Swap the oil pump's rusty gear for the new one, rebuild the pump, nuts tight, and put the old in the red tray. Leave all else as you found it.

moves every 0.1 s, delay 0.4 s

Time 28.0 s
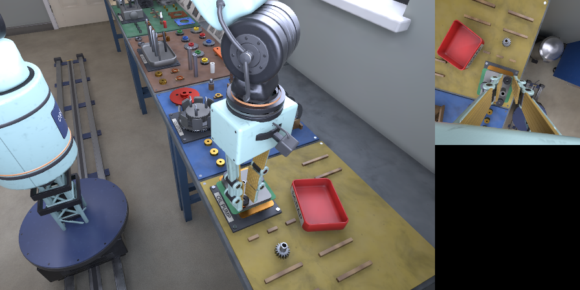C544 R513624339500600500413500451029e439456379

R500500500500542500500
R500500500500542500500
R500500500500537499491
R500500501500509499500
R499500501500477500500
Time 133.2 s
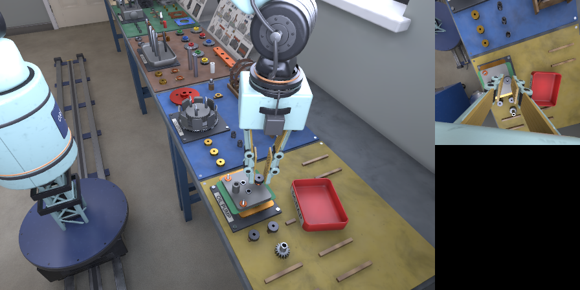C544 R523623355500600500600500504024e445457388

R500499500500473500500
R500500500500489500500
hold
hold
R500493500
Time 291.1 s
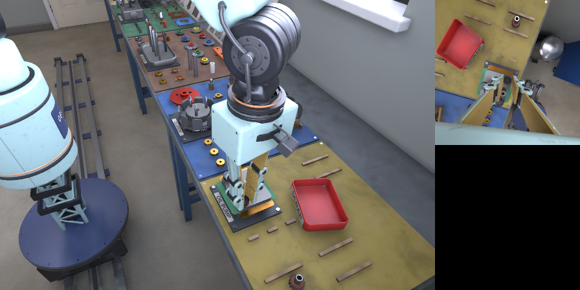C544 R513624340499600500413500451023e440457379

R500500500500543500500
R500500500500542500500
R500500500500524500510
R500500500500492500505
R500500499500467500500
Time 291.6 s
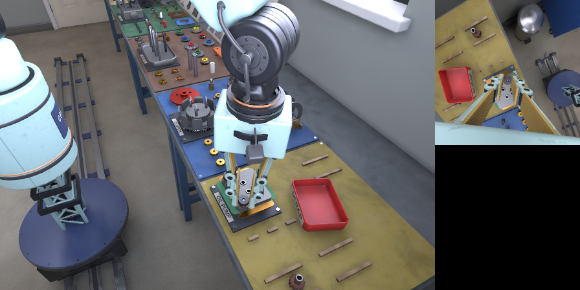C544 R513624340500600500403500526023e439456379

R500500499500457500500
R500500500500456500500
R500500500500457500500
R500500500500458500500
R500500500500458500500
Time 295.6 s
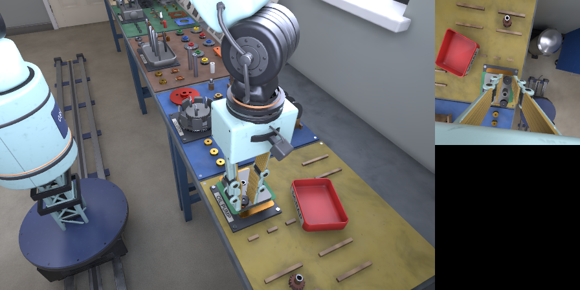C544 R513624340500600500413500451029e439456379

R500500500500461500500
R500500500500475500500
R500500500500490500500
hold
hold
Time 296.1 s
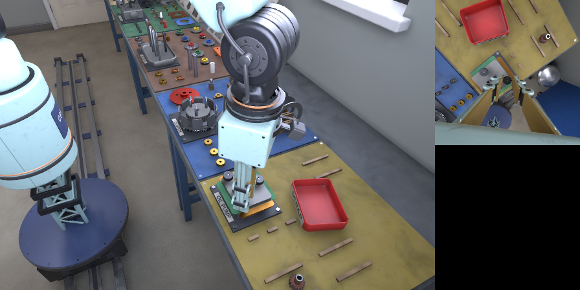C544 R513624340500600500471500404029e439456379

R500500500500517500492
R500500501500534500500
R500500501500543500500
R500500500500543501500
R500500500500543501494
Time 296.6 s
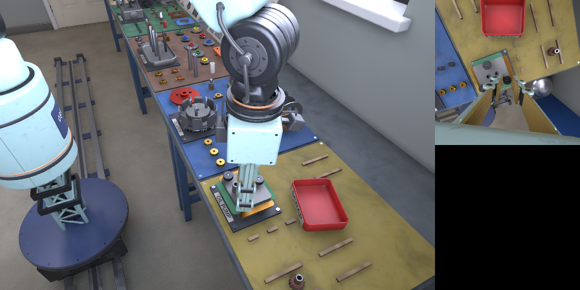C544 R513624340500600500493500400029e439456379

R500500500500543500500
R500500500500543499500
R500500500500542500500
R500500500500542500500
R500500500500543500500
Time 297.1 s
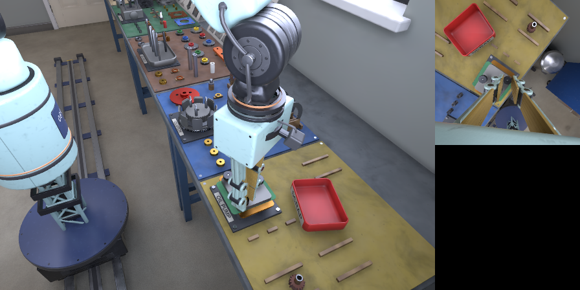C544 R513625340499600500431499427024e440457379

R500500500500543500500
R500500500500542500500
R500500500500542500500
R500500500500542500500
R500500500500524500510
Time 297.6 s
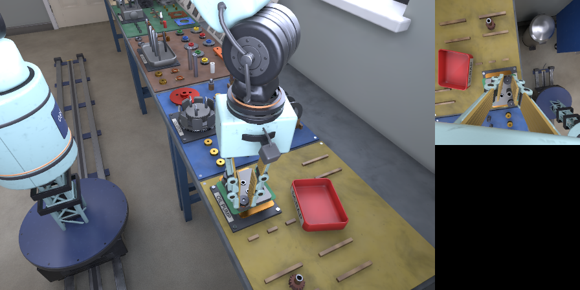C544 R513625340500600500400500496024e440456379

R500500500500492500505
R500500499500467500500
R500500499500458500500
R500500499500457500500
R500500500500457500500
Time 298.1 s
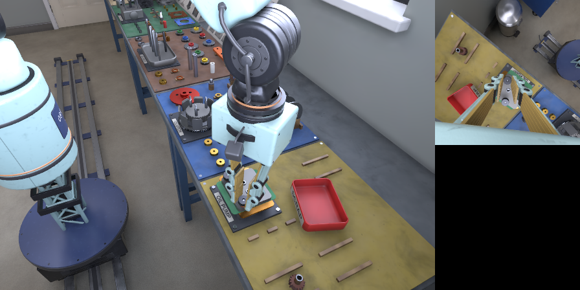C544 R513625340500600500419500559024e440457379

R500500500501457500500
R500500500501457500500
R500500500500458500500
R500500500500458500500
R500500500500458500500
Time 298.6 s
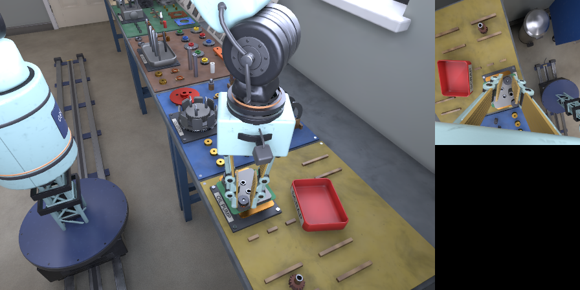C544 R513625339500600500400500495029e440457379

R500500500500457500500
R500500500500457500500
R500500500500458500500
R500500500500463500492
R500500501500491500500
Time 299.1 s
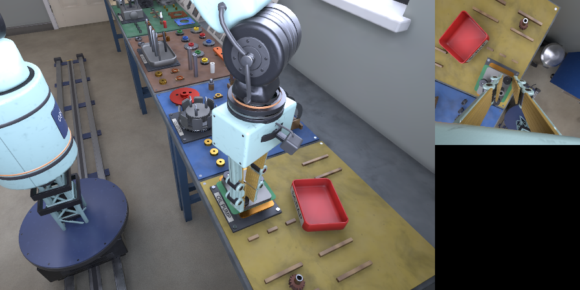C544 R513625339500600500431500427029e440457379

R500500501500523500500
R500500500500540500500
R500500500500543500495
R500500500500543500500
R500500500500543500500
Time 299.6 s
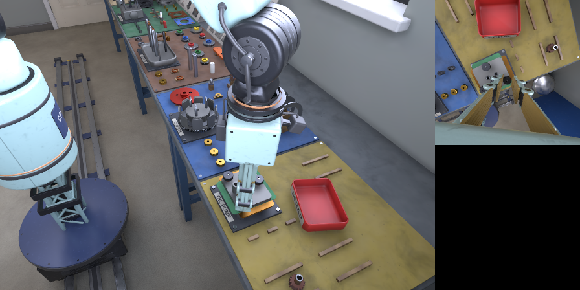C544 R513625340500600500483500401024e440457379

R500500500500543500500
R500500500500543500500
R500500500500542500500
R500500500500542500500
R500500500500542500500
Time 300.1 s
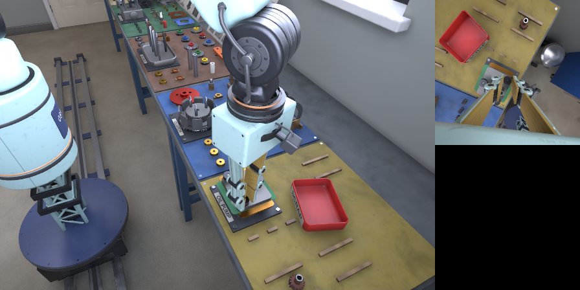C544 R513625340500600500421500439023e440457379

R500500500500543500500
R500500500500543500500
R500500500500542500500
R500500500500524500510
R500500500500492500505
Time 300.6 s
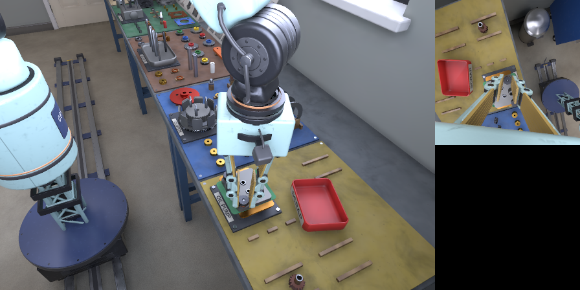C544 R513625340500600500401500510023e439457379

R500500499500467500500
R500500499500457500500
R500500499500456500500
R500500500500457500500
R500500500500458500500
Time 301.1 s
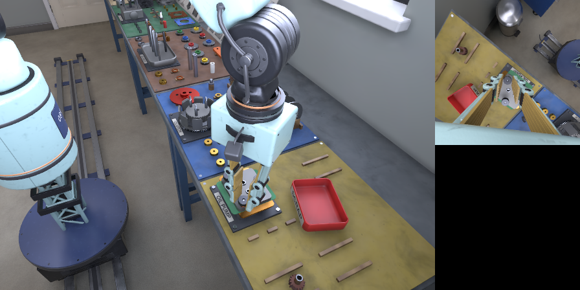C544 R513625340500600500416500554034e439456379

R500500500500458500500
R500500500500457500500
R500500500500457500500
R500500500500458500500
R500500500500458500500
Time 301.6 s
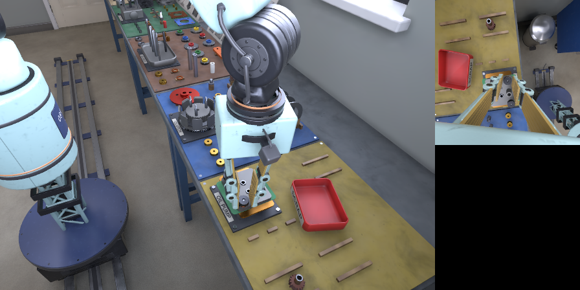C544 R513625339500600500402500480029e439457378

R500500500500458500500
R500500500500458500500
R500500500500463500492
R500501501500491500500
R500501501500523500500
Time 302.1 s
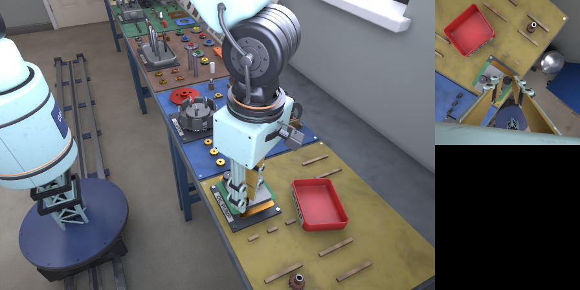C544 R513625339500600500443500418029e439457378

R499500500500540500495
R499500500500543500500
R499500500500543500500
R499500500500543500500
R499500500500543500500
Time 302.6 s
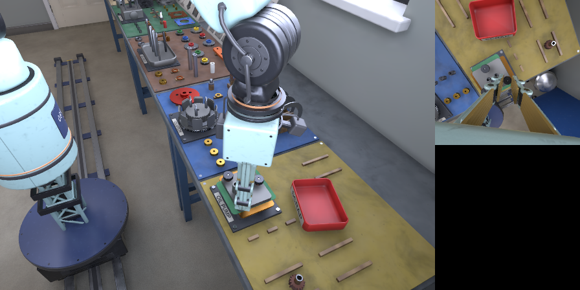C544 R513625340500600500471500404024e440457379

R499500500500543500500
R500500500500543500500
R500500501500543500500
R500500501500542500500
R500500500501542500500
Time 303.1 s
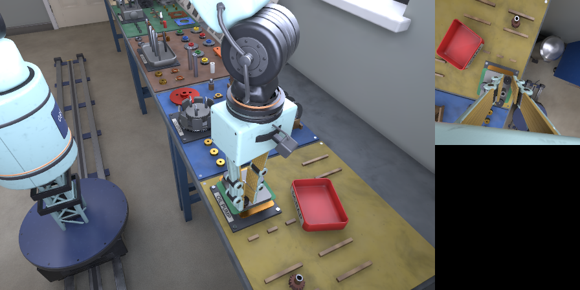C544 R513625340500600500413500451023e439456379

R500501500501543500500
R500501500501543500500
R500500500499524500510
R500500500500491500505
R500500500500466500500
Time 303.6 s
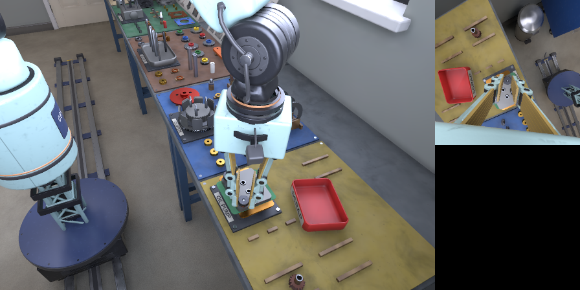C544 R513625340500600500403500525023e439456379

R500500499500457500500
R500500500500457500500
R500500500500458500500
R500501500500458500500
R500500500500457500500
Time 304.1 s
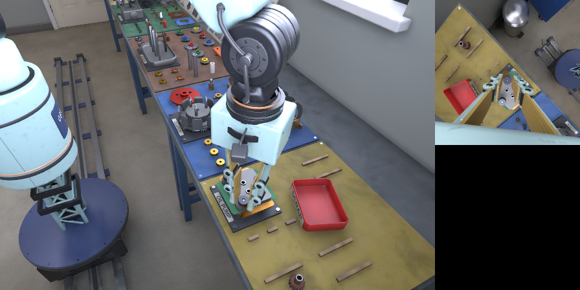C544 R513625340500600500408500540029e439457379

R500500500500457500500
R500500500500458500500
R500500500500458500500
R500500500500457500500
R500500500500457500500
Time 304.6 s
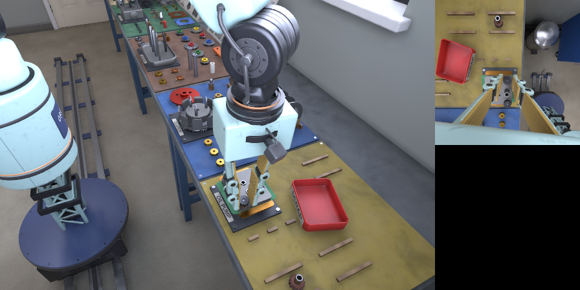C544 R513625340500600500406500465029e440457379

R500500500500458500500
R500500500500461500500
R500500500500475500500
R500500500500490500500
hold
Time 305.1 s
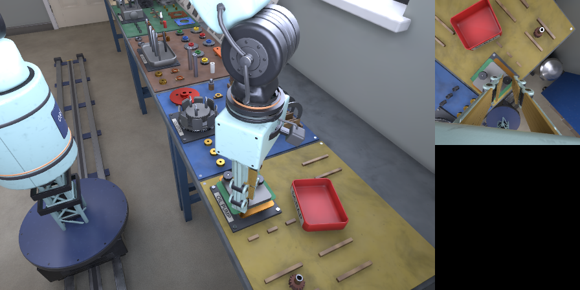C544 R513625340500600500457500410029e440457379

hold
R500500500500517500492
R500500500500534500500
R500500501500543500500
R500500501500543500500
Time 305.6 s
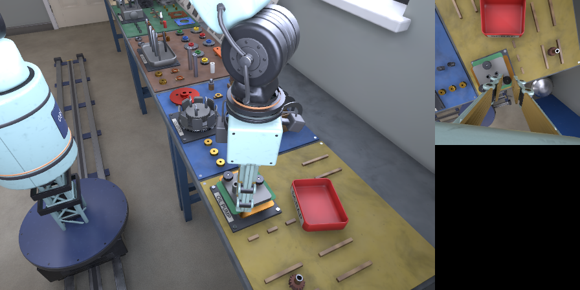C544 R513625340500600500493500400029e440457379

R500500500500543500500
R500500500500543500500
R500500500500542500494
R500500500500542500500
R500500500500542500500
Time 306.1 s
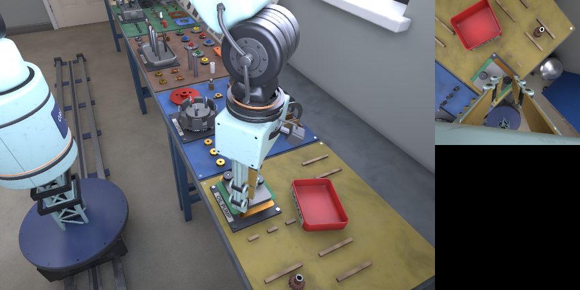C544 R513625340500600500443500418028e440457379

R500500500500543500500
R500500500500543500500
R500500500500542500500
R500500500500542500500
R500500500500542500500
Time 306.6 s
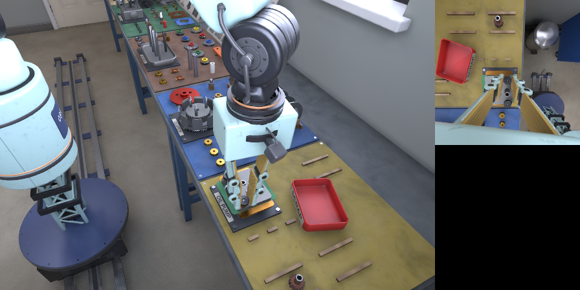C544 R513625340500600500402500480024e440457379

R500500500500524500510
R500500499500492500505
R500500499500467500500
R500500499500458500500
R500500500500457500500
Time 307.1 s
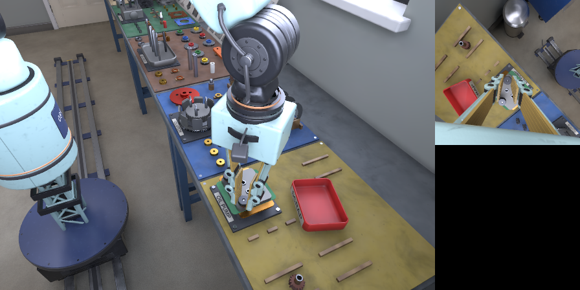C544 R513625340500600500416500554024e440457379

R500500500500457500500
R500500500500457500500
R500500500500457500500
R500500500500458500500
R500500500500458500500
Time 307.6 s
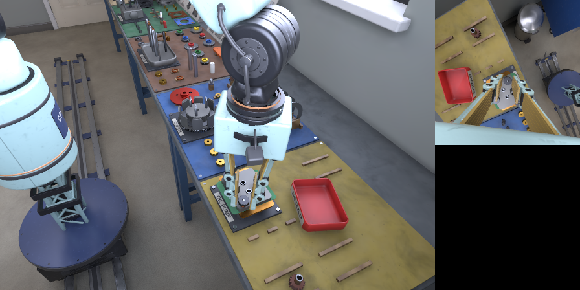C544 R513625340500600500401500511029e440457379

R500500500500458500500
R500500500500457500500
R500500500500457500500
R500500500500458500500
R500500500500464500492
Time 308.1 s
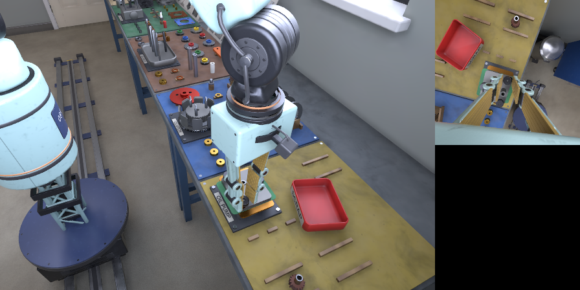C544 R513625340500600500421500439029e440457379

R500500500500492500500
R500500501500522500500
R499500501500540500500
R500500500500543501494
R500500500500543501500
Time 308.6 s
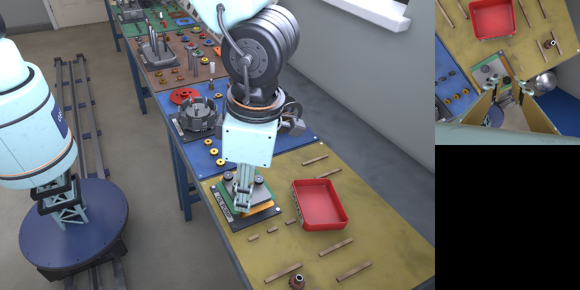C544 R513625340500600500483500401029e439457378

R500500500500543500500
R499500500500542499500
R499500500500542500500
R500500500501543500500
R500500500501543500500
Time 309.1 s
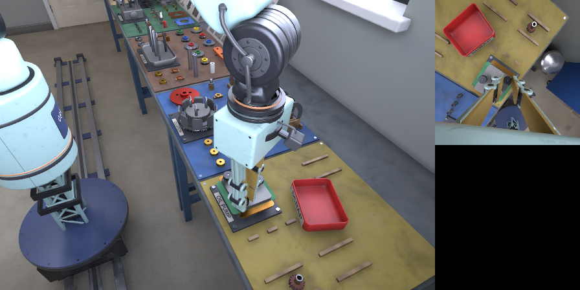C544 R513625340499600500431499428024e440457379

R500500500500542500500
R500500500500542500500
R500500500500542500500
R500500500500543500500
R500500500500524500510
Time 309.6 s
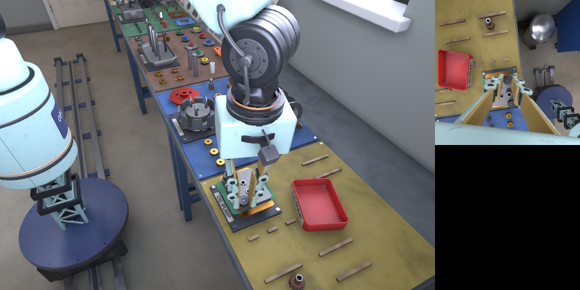C544 R513625340500600501400500496024e440457378

R500500500500492500504
R500500499500467500500
R500500499500458500500
R500500499500456500500
R500500499500456500500
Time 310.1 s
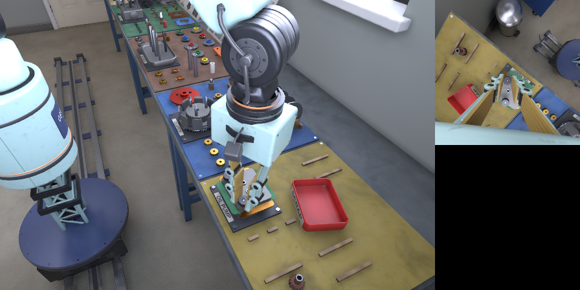C544 R513625340500600500420500559024e440457379

R500500500500457500500
R500500500500458500500
R500500500500458500500
R500500500500458500500
R500500500500457500500
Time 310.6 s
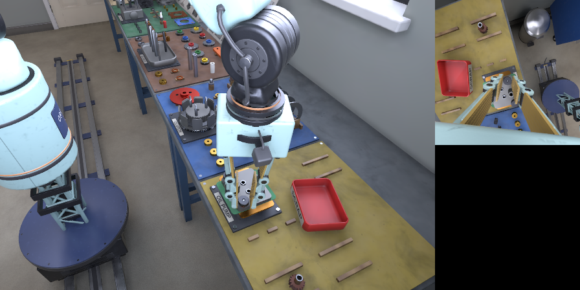C544 R513625339500600500400500495028e440457378

R500500500500457500500
R500500500500458500500
R500500500500458500500
R500500500500463500492
R500500501500492500500
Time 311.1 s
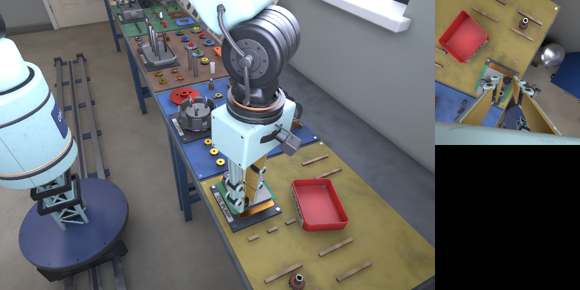C544 R513625339500600500431500427028e440457378

R500500501500523500500
R500500501499540500500
R500500500499543500500
R500500500500543500500
R500500500500543500494
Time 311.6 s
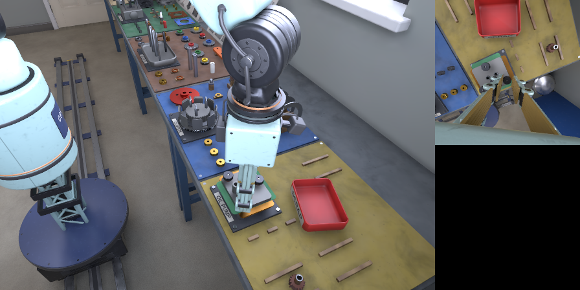C544 R513625340500600500483500401026e440457378

R500500500500543500500
R500500500500543500500
R500500500500542500500
R500500500500542500500
R500500500500542500500
